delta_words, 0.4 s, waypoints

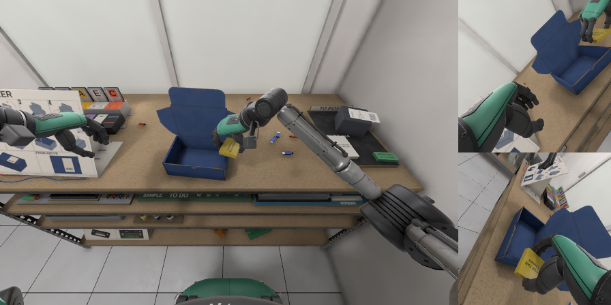R 3 388 386, 6 98 17, -93 0 36, 56, tips 15 10 124, 24 81 125, 6 81 125, -10 42 56, -22 42 51. L -361 320 319, 5 99 13, -34 14 -93, 30, tips 15 -24 124, 21 -69 125, 4 -70 125, -12 -70 122, -28 -72 110. Base. Head 0 42. Camera 1334, 0 73 68, 100 0 0

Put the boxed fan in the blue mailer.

R left 117 down 10 away 17 tipaway 1 ccw 14 close 15t501516499i499492499m500492499r500499501l500500500 L right 0 tipaway 0 open 1t500500500i500500500m500500500r500500500l500500500 B500500500
